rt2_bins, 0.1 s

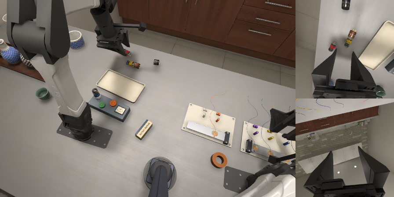R 260 -316 985, 98 17 -13, -17 99 2, 75. L 416 263 940, 16 -10 -98, -99 -5 -15, 45. Camera -74 15 1446, 49 15 -86, 30 -95 0

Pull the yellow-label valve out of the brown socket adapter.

0 128 128 128 128 128 128 0 131 125 124 139 132 122 102
